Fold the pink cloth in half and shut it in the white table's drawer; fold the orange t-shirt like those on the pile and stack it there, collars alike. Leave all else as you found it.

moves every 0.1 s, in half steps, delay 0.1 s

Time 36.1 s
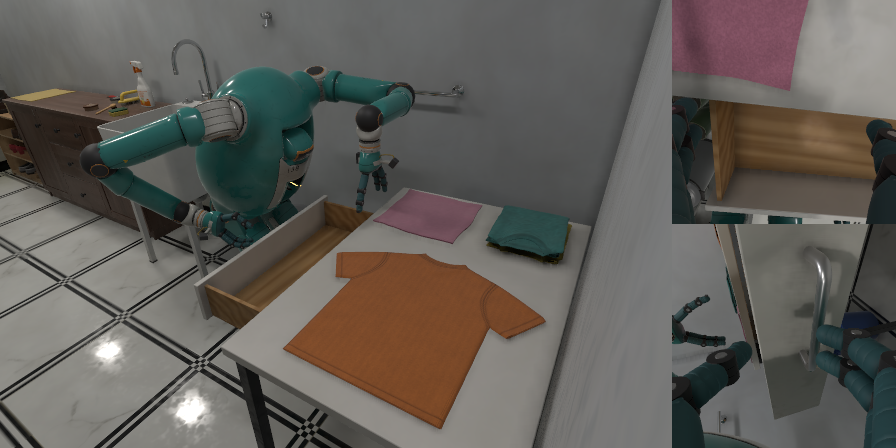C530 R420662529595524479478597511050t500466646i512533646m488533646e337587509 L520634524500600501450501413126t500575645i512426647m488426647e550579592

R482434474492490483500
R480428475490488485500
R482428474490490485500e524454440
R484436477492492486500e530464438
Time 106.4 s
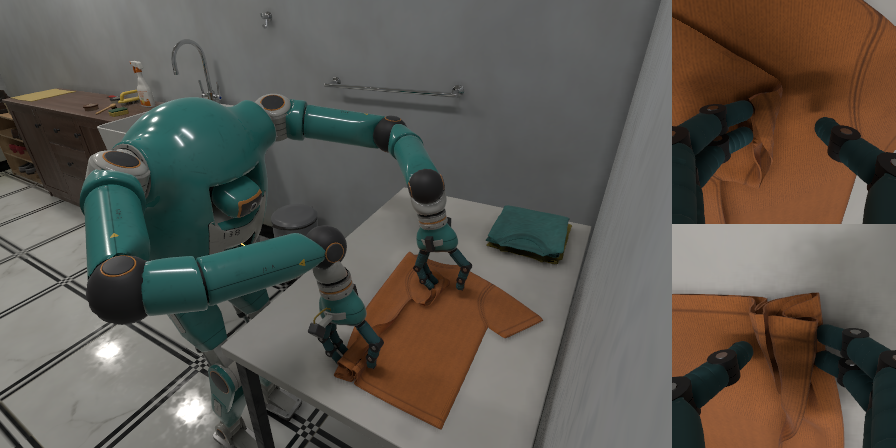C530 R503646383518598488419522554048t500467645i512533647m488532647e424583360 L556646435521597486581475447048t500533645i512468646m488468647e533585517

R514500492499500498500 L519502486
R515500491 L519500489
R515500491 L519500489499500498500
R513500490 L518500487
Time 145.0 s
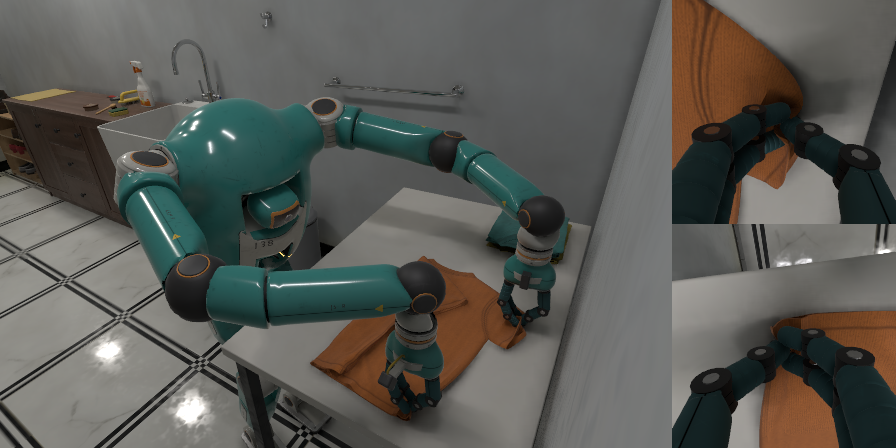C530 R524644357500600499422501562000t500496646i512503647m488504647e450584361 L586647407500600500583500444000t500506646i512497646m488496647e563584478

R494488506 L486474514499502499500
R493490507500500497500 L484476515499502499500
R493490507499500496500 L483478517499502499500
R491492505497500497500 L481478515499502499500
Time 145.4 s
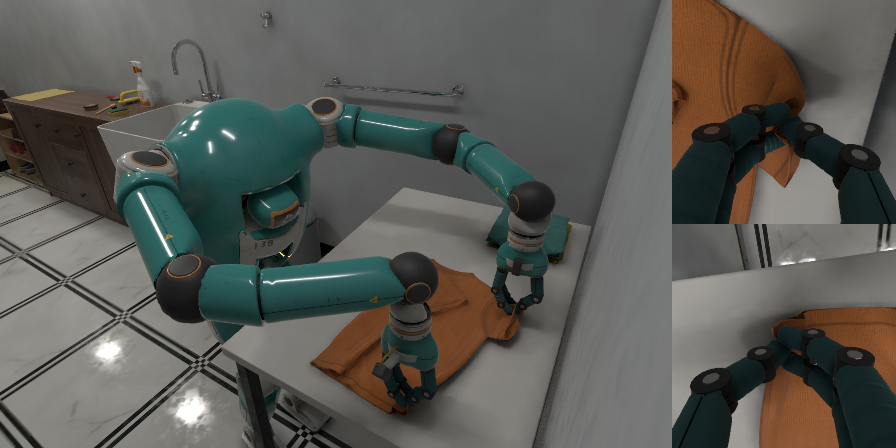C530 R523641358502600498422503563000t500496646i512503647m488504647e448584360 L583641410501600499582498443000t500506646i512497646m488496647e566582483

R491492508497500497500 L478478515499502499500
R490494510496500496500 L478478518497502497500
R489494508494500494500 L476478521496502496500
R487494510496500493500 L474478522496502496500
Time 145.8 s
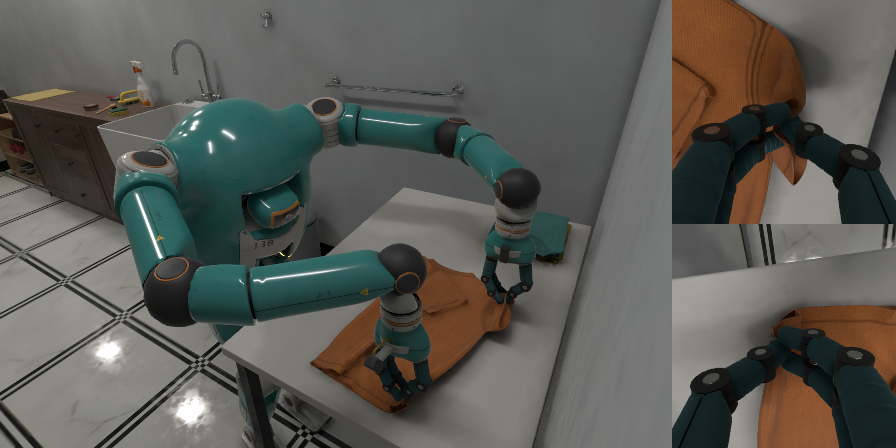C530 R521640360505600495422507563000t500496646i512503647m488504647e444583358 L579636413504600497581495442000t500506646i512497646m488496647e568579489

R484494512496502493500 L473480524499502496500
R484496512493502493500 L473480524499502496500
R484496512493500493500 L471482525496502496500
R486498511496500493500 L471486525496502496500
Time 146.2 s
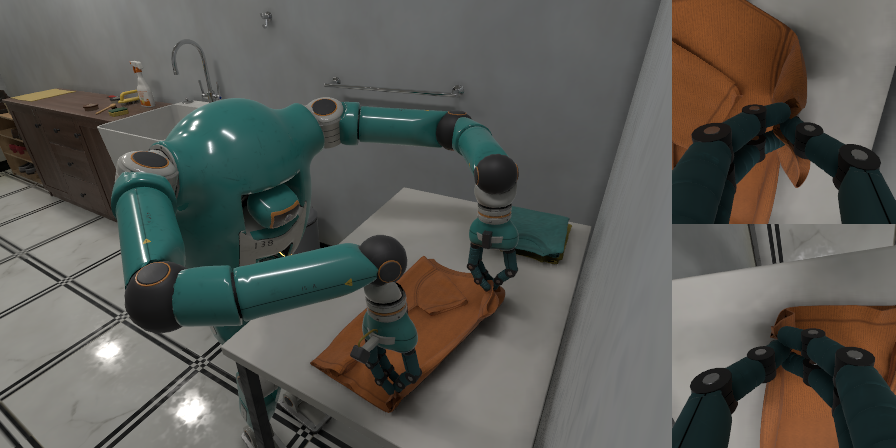C530 R518638362510599491424514563000t500496646i512503647m488504647e439583355 L573632418508600495580491441000t500506646i512497646m488496647e570577495

R486498511496500493500 L473490524497502497500
R488500511493500493500 L471494522497502497500
R490500510493500493500 L473500524496502496500
R491502508495500491500 L473506524496502496500
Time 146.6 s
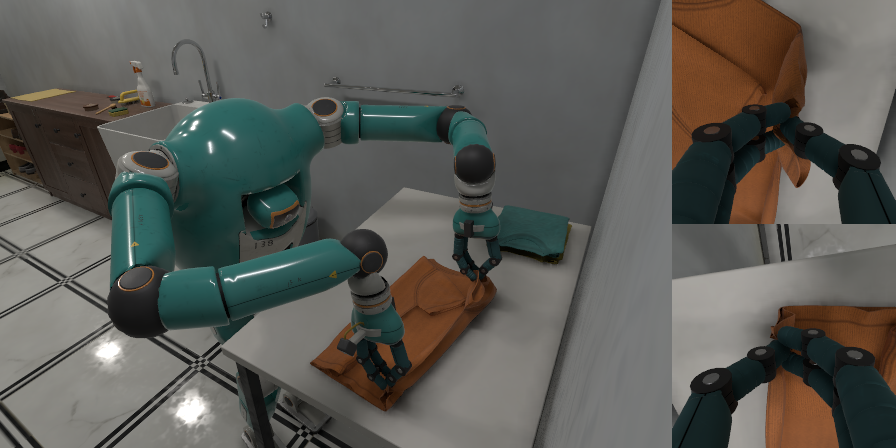C530 R515638365516598486424521562000t500496646i512503647m488504647e434583354 L567629423511599492579486440000t500506646i512497646m488496647e571576502

R491504508495500491500 L474508522497502497500
R491504505493500493500 L473510521497502497500
R491506505493500493500 L473514521496502496500
R493508507495500491500 L474518522496502496500
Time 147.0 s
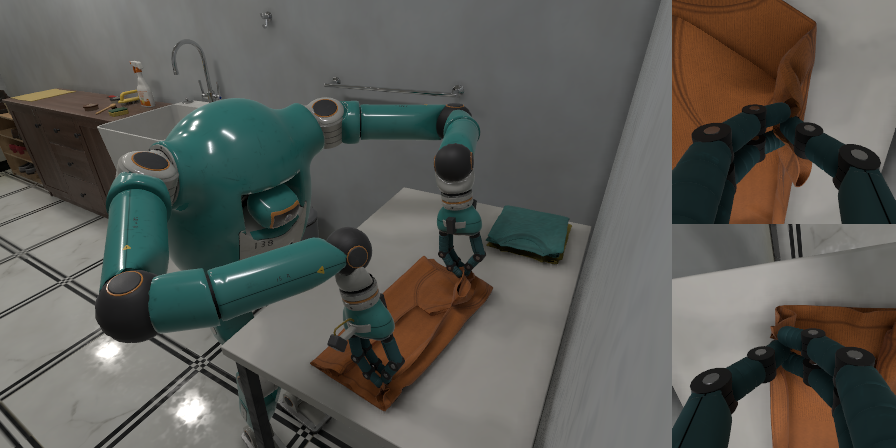C530 R514638366522596482426528561000t500496645i512503647m488504647e431584352 L561631428514598489577482439000t500506646i512497646m488496647e571576507

R493508507495500491500 L476518521496502496500
R494506506493500493500e489498497 L478518518496502496500
R496508504493500493500 L480518517496502496500
R497508503495500491500 L481518515
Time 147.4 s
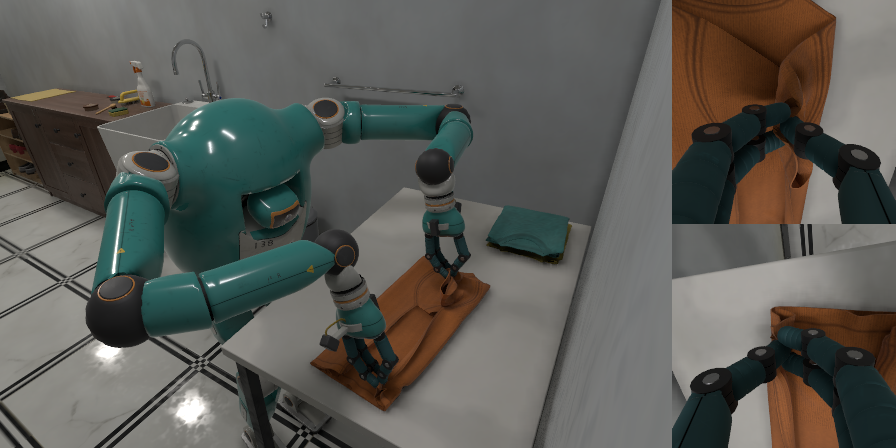C530 R512640367527594477428535559000t500496645i512503647m488504647e428585352 L556635432518597485576477439000t500505646i512497646m488496647e572578511

R496510501494500494500 L481520515499500496500
R497510500496500496500 L484520512497500494500
R499510501497500494500 L484522512496500496500
R499512501496500493500 L487524512
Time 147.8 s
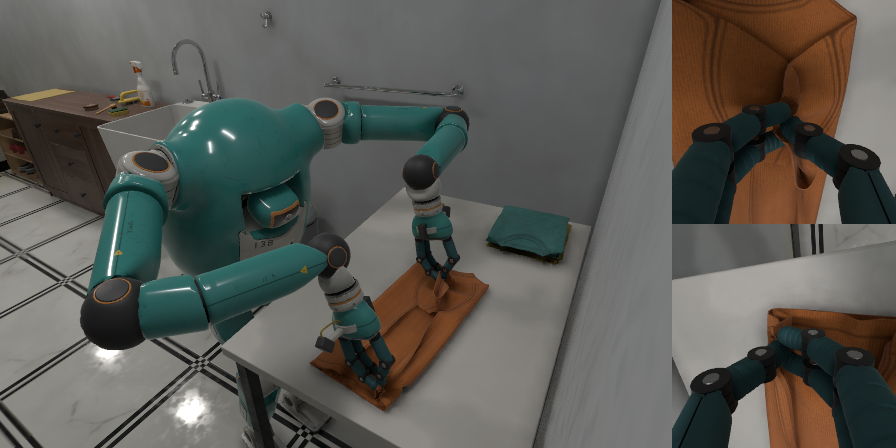C530 R512642368532591474429541558000t500496645i512503647m488504647e426586351 L552639435521596483574473439000t500505645i512497646m488496647e571580512

R499512501494500494500 L490522510497500497500
R499510501496500496500 L493518507
R499508501497500497500 L493514504499500499500
L494512503499500499500
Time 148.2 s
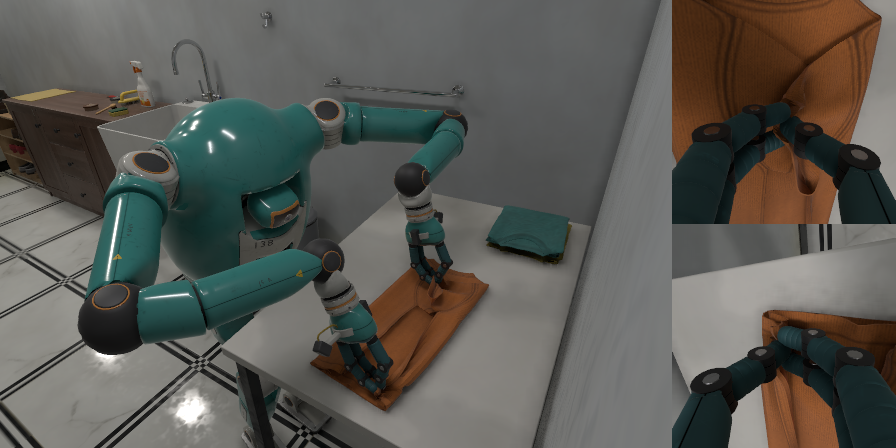C530 R511644368535589471431546556000t500496645i512503647m488504647e425588351 L550643437523596481574470440000t500505645i512497646m488496647e571582514

R500504500499500499500 L497508503
hold
hold
L500500500
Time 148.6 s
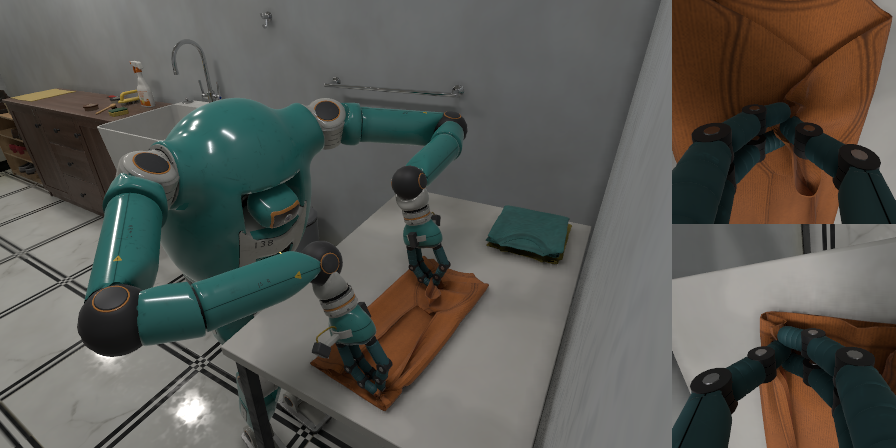C530 R511645368536588470432547556000t500496645i512503647m488504647e424589351 L549645437524595481574470440000t500505645i512497646m488496647e571583514

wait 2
R499500501 L499500501
R496502504 L494500503e501492499
R491502505 L493500504499500499500
R491502505 L494500506
R494500506 L494500506
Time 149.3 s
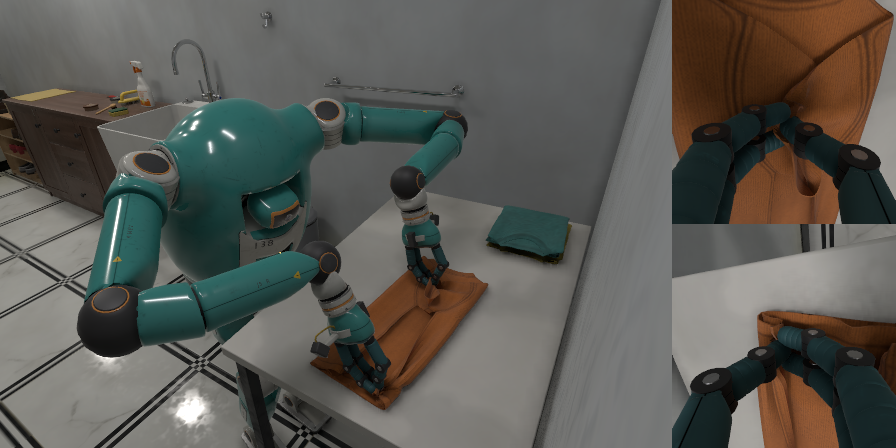C530 R510645369536588470432547556000t500496645i512503647m488504647e424589351 L548645438524595480574469440000t500505645i512497646m488496647e571582514

R494502506 L496502504
hold
hold
L500500500500502500500
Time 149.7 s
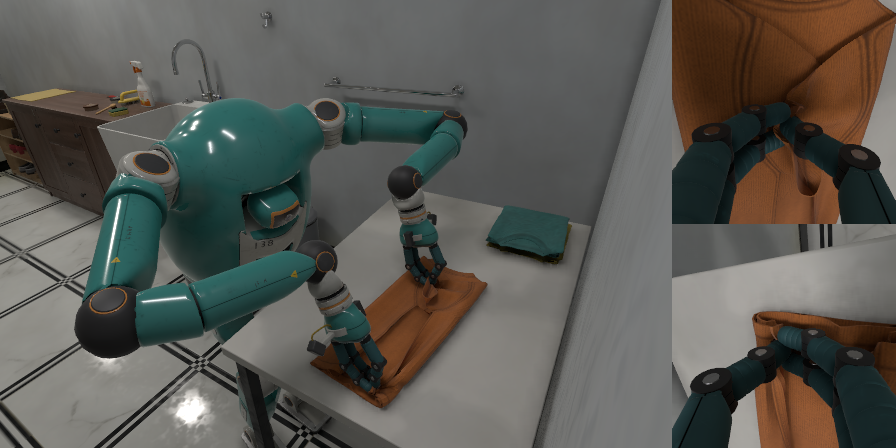C530 R509646370536588470432547556000t500496645i512503647m488504647e423589351 L548645439524595480574469440000t500505645i512497646m488496647e571583514

hold
hold
R499498501t500532477i500473484m500474484 L497498500t500468477
R497498503t500523484i500482489m500482489 L496498501t500477485i500517490m500518490
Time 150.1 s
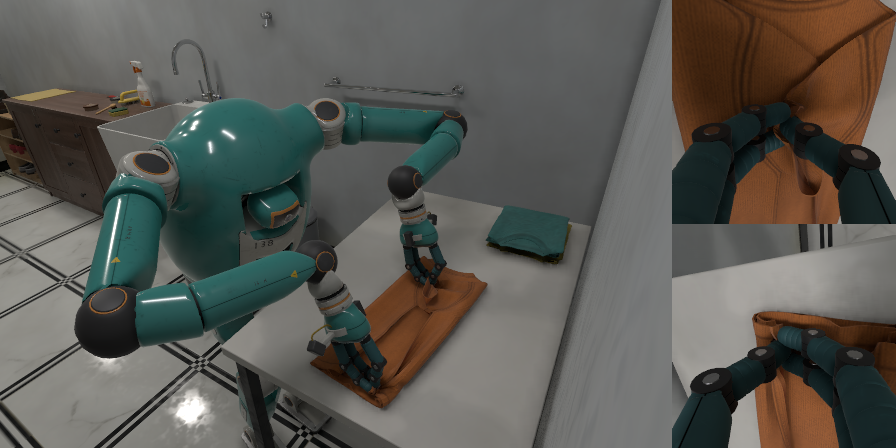C530 R509646370536588470432547556000t500496645i512503647m488504647e423589351 L548645439524595480573469439000t500505645i512497646m488496647e571583514

R497496503t500500496i500502497m500502497 L496498504t500499495i500497497m500498497
R497498503t500482500i500518500m500517500 L496498504t500517500i500482500m500483500
R497498503t500478501i500521500m500520500 L497498503t500520501i500479501m500479501
R497498503t500478502i500520501m500519501 L497498503t500521502i500479501m500479501
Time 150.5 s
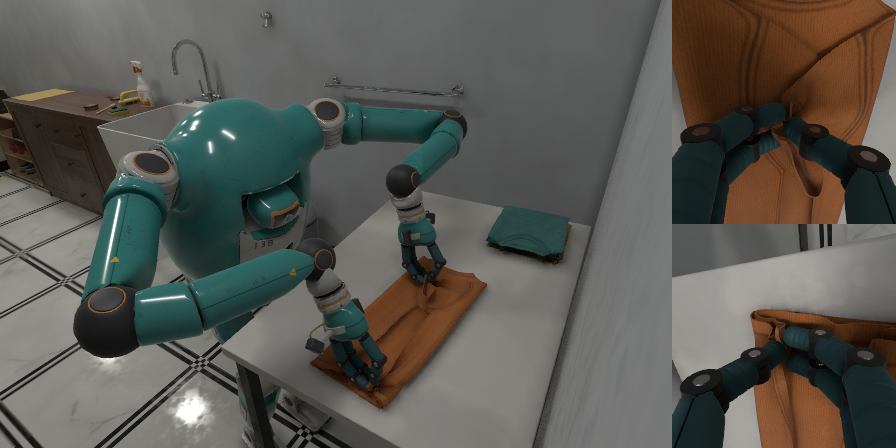C530 R508645370536588470432547556006t500489644i512511646m488512646e423589351 L547645439524595480573469439006t500512644i512489645m488489645e571583515

R497498503t500490500i500509500m500509500 L497498503t500510501i500490501m500490501
R497498503t500498500m500502500 L497498503t500502500i500497500m500498500
Ri500499500 Li500501500
hold
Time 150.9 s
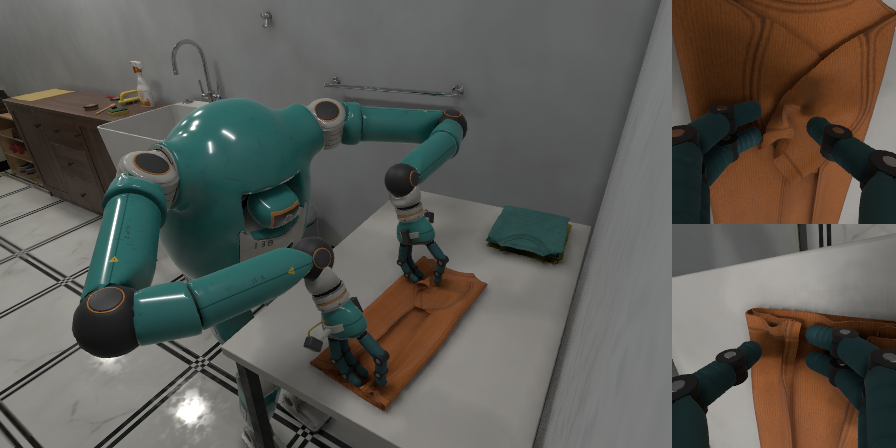C530 R508645371536588470432547556032t500475645i512524646m488524646e423589351 L546644440524595480573469439033t500526646i512475646m488476647e571582515

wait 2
R499498501t500501500 Lt500499500m500501500
R499496501503502500500t500503500i500498500m500499500 L500496500501502501500t500497500i500501500m500502500
R500490503504502501500t500508498i500494499m500494499 L500490500504504501500t500491498i500506499m500507499
R501482504506504503500t500503500i500498500m500498500 L503480500506508503500t500497500i500502500m500502500
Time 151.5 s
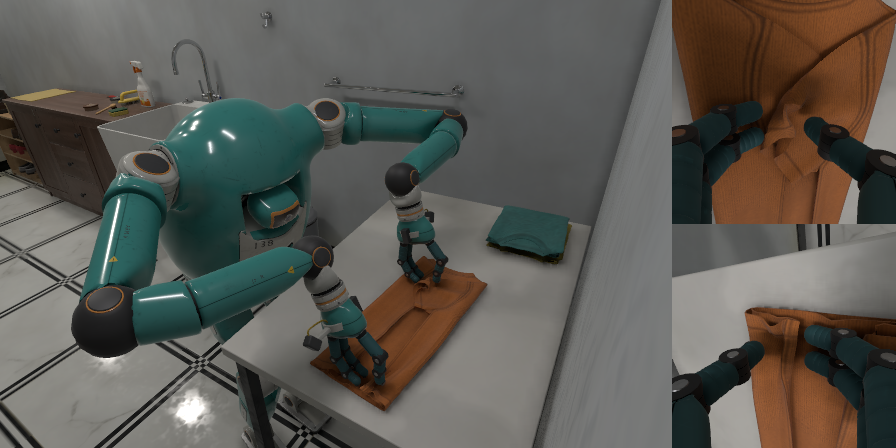C530 R508644371536589471432546557030t500477645i512523647m488524646e423588351 L546644440523595480573470438030t500524645i512476646m488477647e571582515

R503476506507506507500t500499500 L504472501507512504500t500501500
R501470510511508509500 L507468502510516504500m500498500
R504466516513508507500 L510468502513520504500
R505472520513512507500 L510478502511526503500
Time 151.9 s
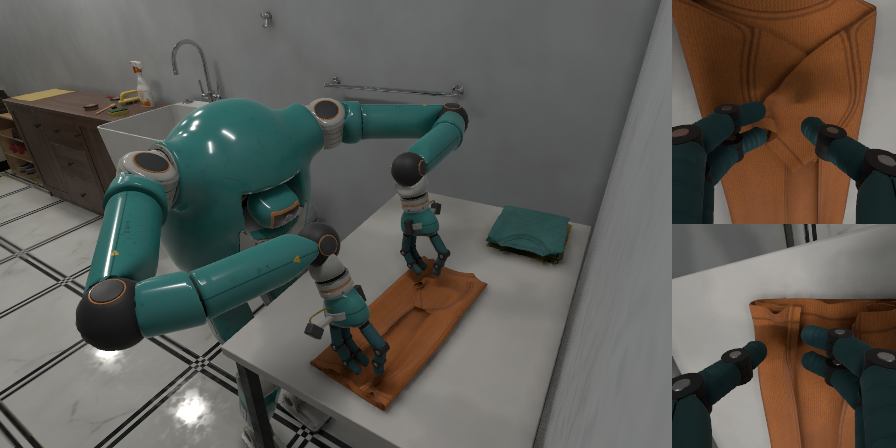C530 R508638373530592475433539563027t500478645i512521646m488521646e425586351 L547638440519597484567476430027t500523645i512478646m488479646e571578515

R508480526513518507500 L513492504508532503500
R512486536511524506500 L515500505507536502500
R516488546510528504500 L517500503507536502500
R519490554511530503500 L517500503506536500500
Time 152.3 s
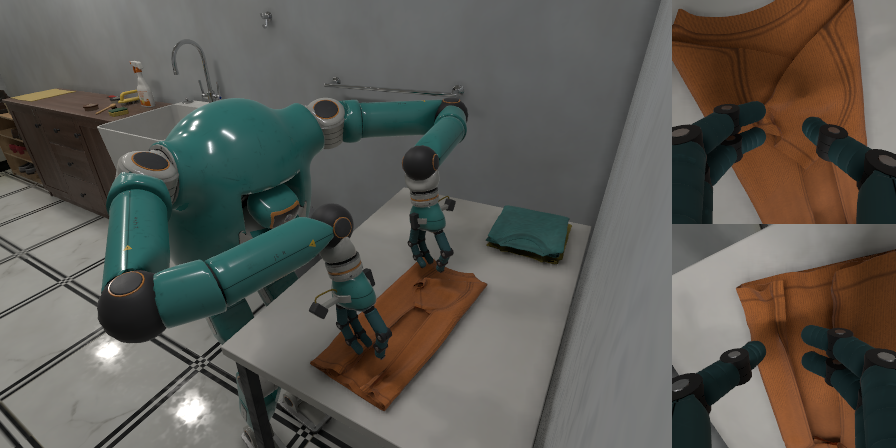C530 R510634380523595480441530575027t500477645i512521646m488521646e432584353 L550636441513598487548482414028t500523645i512478646m488478646e571575517

R520492561513530504500 L518500502506536500500
R523492567513532504500 L521500502506538500500
R526494570511532503500 L524500502506538500500
R528496573511530503500 L524500502506536500500
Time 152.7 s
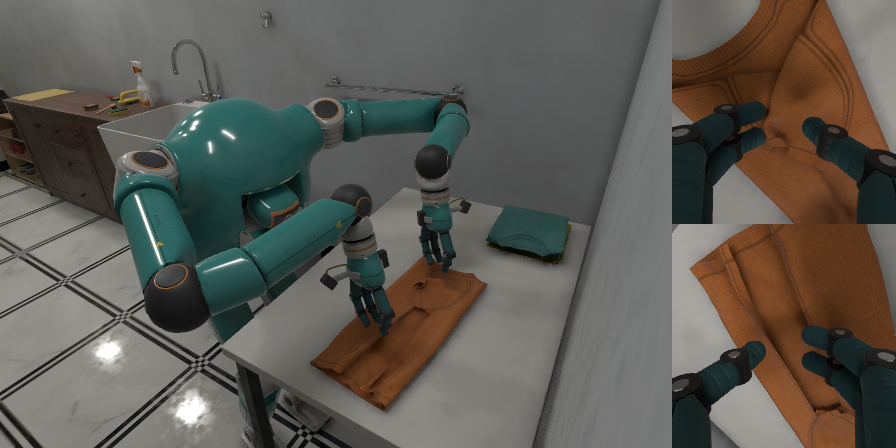C530 R514633394516597484460521589027t500477645i512521646m488521646e444586358 L554636442509599488523487404028t500523645i512478646m488478646e571574519

R530496574511530503500e561500541 L525500500506536500500
R531496576511532503500e560482539 L527500499506538500500
R533496571511532503500e556478541 L528502501507538502500
R534498570511530503500 L528502501507536502500
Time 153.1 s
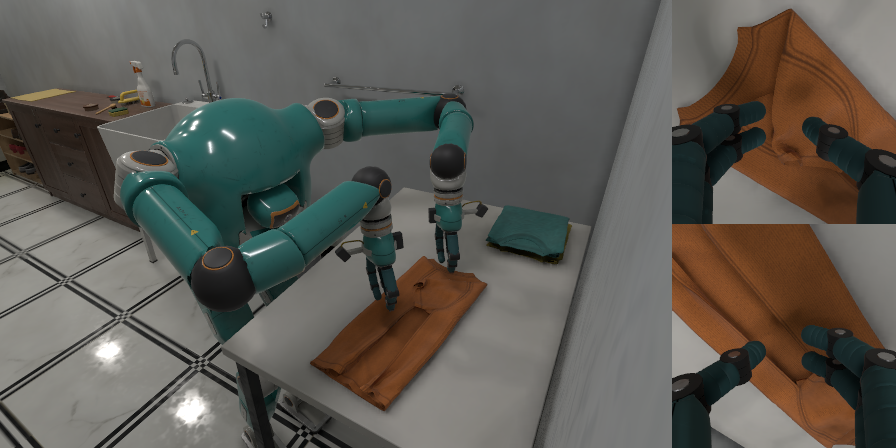C530 R520632410510599489482513597027t500477645i512521646m488522646e457585367 L559636442505599491496491400028t500523645i512478646m488478646e571573520

R534498567511530503500 L530500499506536500500
R534500564510530502500 L533502499506536500500
R536500563506528500500 L533502499506536500500
R537500562504528501500 L533504499506536500500
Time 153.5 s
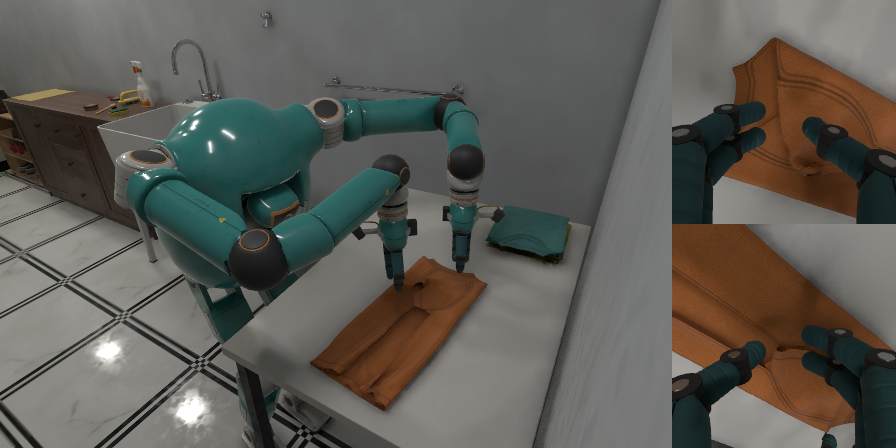C530 R529632426506600495506505600027t500477645i512521646m488522646e470585380 L566636442502600495466496406028t500523645i512478646m488478646e571573519

R536502560504528501500 L535504499506536500500
R534504561503528500500 L534502498506532500500
R537504562503528500500 L528502498503528500500
R537504562503528500500 L523502500503522500500e500494492
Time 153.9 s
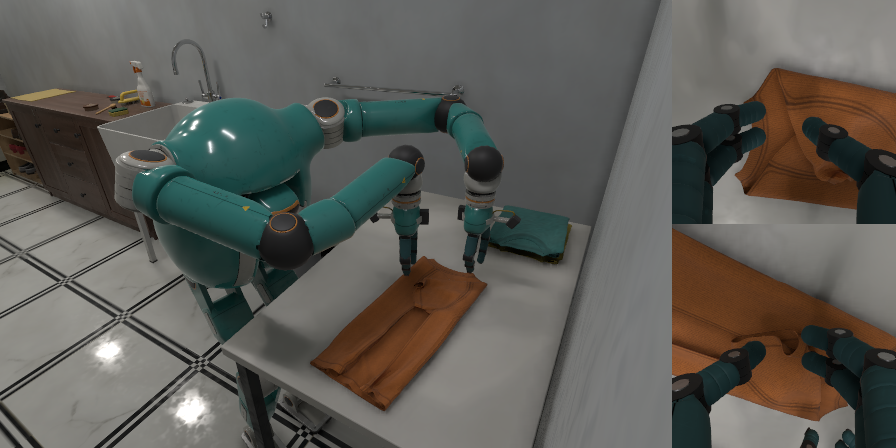C530 R535632438504600496525503597027t500477645i512521646m488522646e477585390 L573637442500600498447499415028t500523645i512478646m488478646e571574518

R537506562503528500500 L518502499503518500500
R537506562503528500500 L514500497501512499500
R537506559504528501500 L508502500501508499500
R536506554503524500500
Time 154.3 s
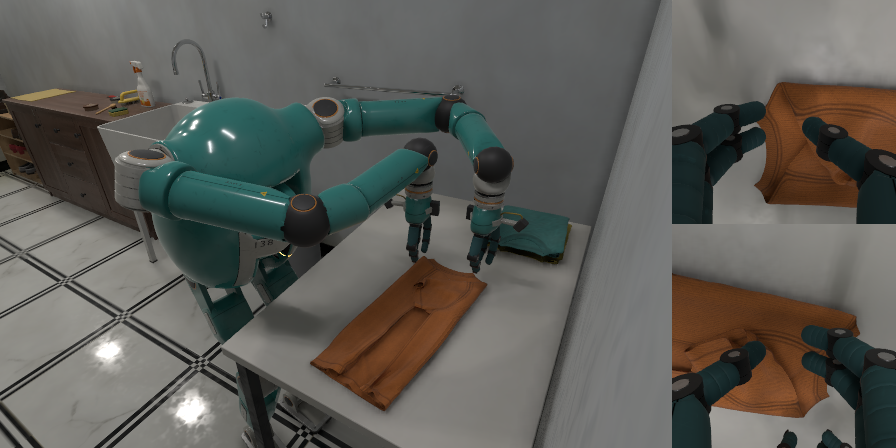C530 R543633451502600498545501590027t500477645i512521646m488522646e483584405 L576637442500600500437500422028t500523645i512478646m488478646e571573516

R530506549501522501500
R526508542501518501500
R523506536501516499500
R519504529501514499500
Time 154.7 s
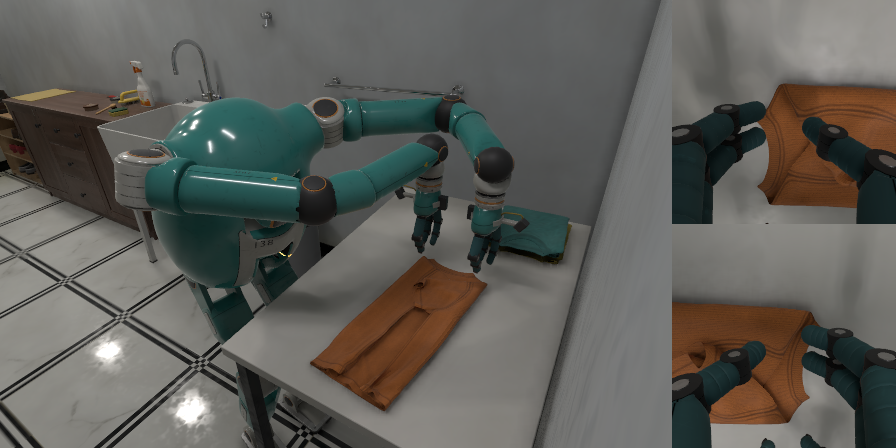C530 R550635462500600500559500581027t500477645i512521646m488522646e487582423 L577637442500600500436500423028t500523645i512478646m488478646e571573516

R515504522501510499500
R511504514500506500500
R507502510500504500500
R503500506
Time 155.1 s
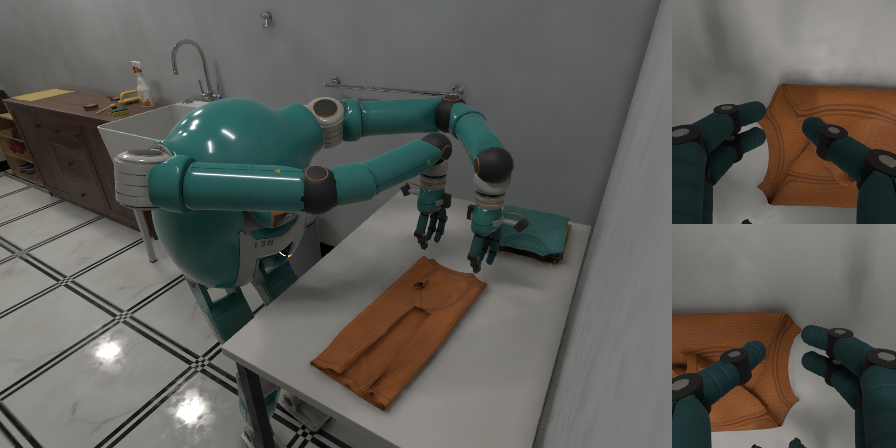C530 R553636465500600500564500577027t500477645i512521646m488522646e488581429 L577637442500600500436500423028t500523645i512478646m488478646e571573516

hold
hold
E507501
E523505
E539508
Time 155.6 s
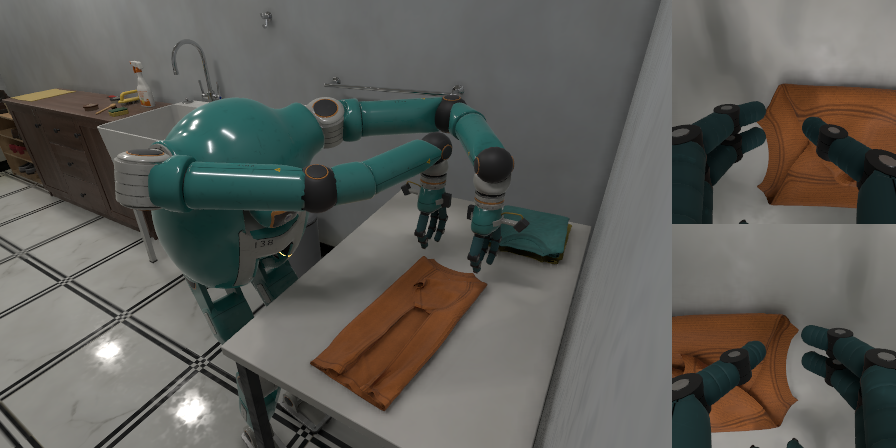C530 R553636466500600500564500577027t500477645i512521646m488522646e488581430 L577637442500600500436500423028t500523645i512478646m488478646e571573516

E541508
hold
hold
hold
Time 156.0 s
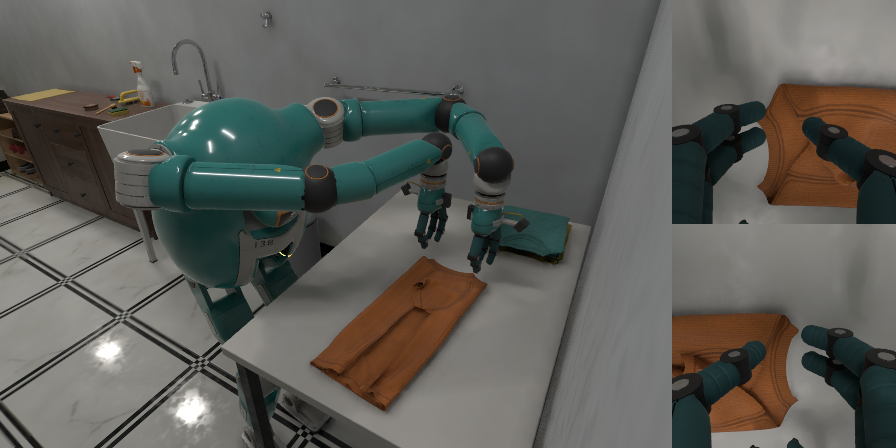C530 R553636466500600500564500577027t500477645i512521646m488522646e488581430 L577637442500600500436500423028t500523645i512478646m488478646e571573516

hold
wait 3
R500504500 L500504500
R500510500 L501510497499500503500
R499518498498500501500 L501516497
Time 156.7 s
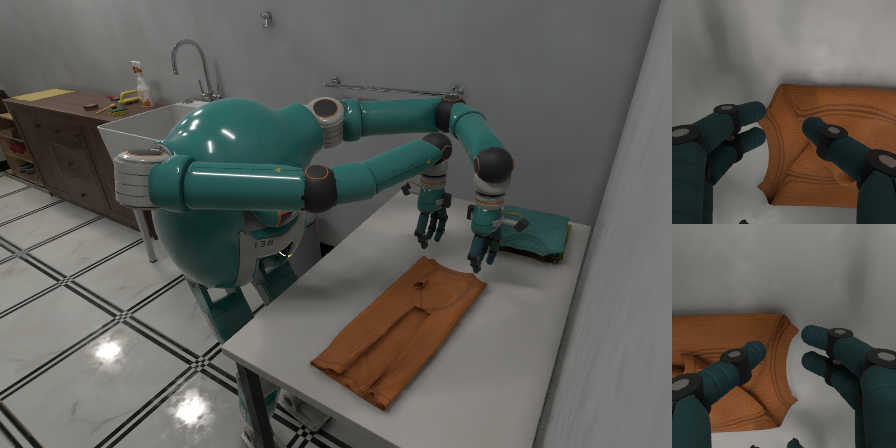C530 R553636466500600500564500577027t500477645i512521646m488522646e488581430 L577637442500600500436500423028t500523645i512478646m488478646e571573516

R499522498497500502500 L501520497497500502500
R499524498497500502500 L499522498
R497524499 L499522498497500502500
R499524498498500501500 L501522497
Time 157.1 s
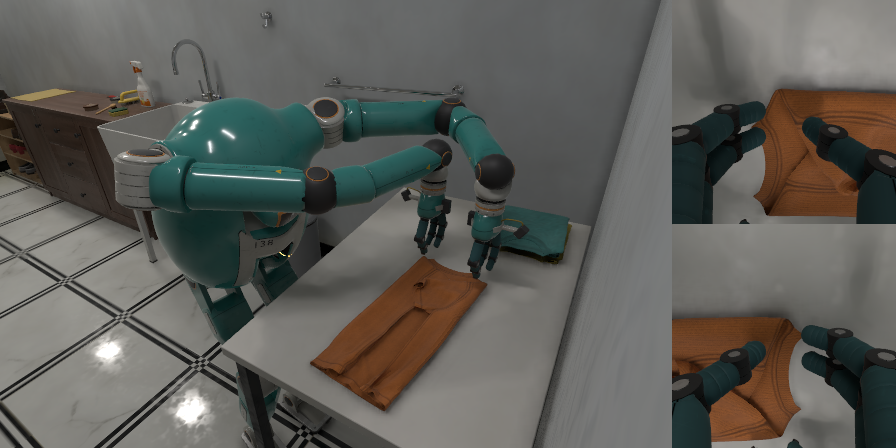C530 R553640465499600499564502577027t500477645i512521646m488522646e487583431 L577641441499600499436498423028t500523645i512478646m488478646e571575516

R498524497497500502500 L501520497497500502500
R498520497 L499518498
R499514498498500501500 L500512500
L502506499
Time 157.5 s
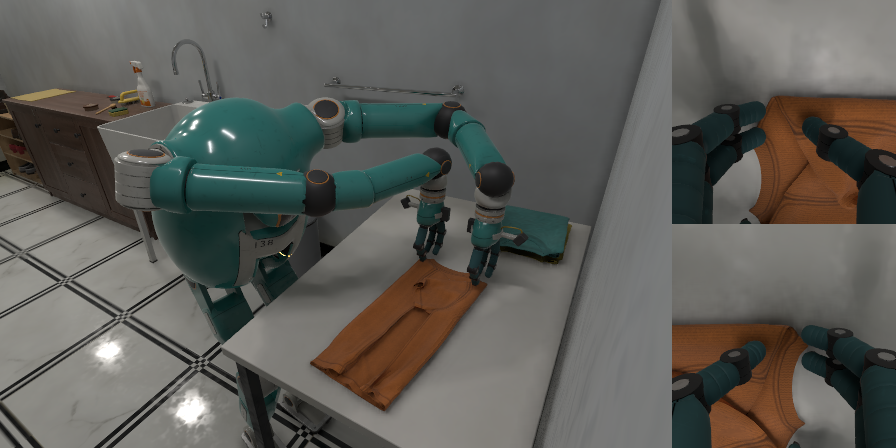C530 R552645465498600497564504577027t500477645i512521646m488522646e487585433 L576646441497600497436496423028t500523645i512478646m488478646e571578516

hold
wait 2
R500500500
L497500499
hold
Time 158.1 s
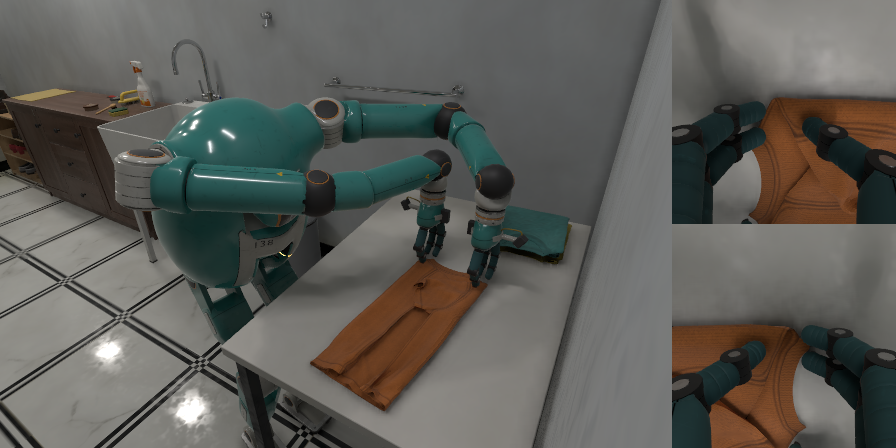C530 R552646464497600497564504577027t500477645i512521646m488522646e487585433 L577647441497600497436496423028t500523645i512478646m488478646e571578516

hold
hold
R500504500 L500502500
R500508500 L500506500
R500510500 L500510500
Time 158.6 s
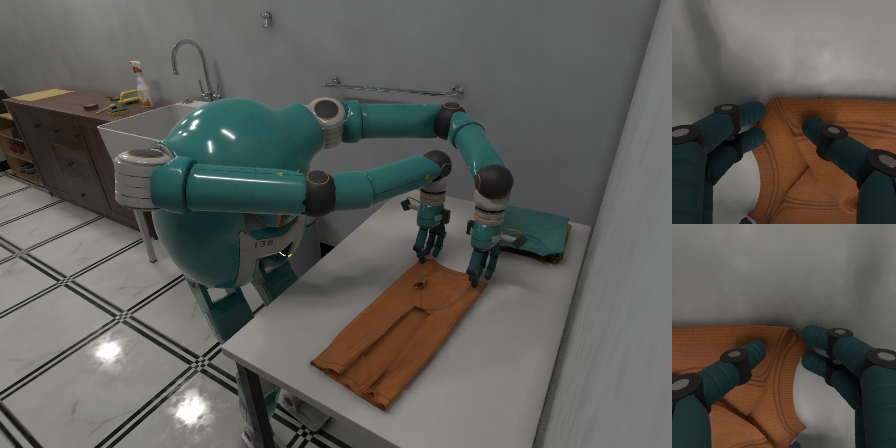C530 R552647464497600497564504577027t500477645i512521646m488522646e487586434 L576647441497600497436496423028t500523645i512478646m488478646e571578516

R500510500 L500512500
R500510500 L500510500
R500508500 L500508500
R500506500 L500506500
